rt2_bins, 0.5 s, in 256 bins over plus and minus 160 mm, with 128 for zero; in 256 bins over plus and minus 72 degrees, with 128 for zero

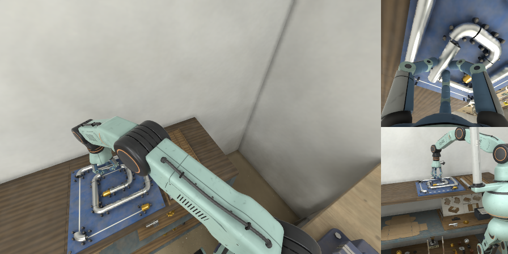R 562 364 867, 0 8 -100, -100 1 0, 22, tips 0 -24 146, 12 11 143, -12 11 143. Base. Camera 45 173 1528, 63 -32 -71, -45 -89 0

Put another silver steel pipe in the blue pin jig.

0 129 128 120 128 128 129 243 128 128 128 128 128 128 128 128 128 128 128 128
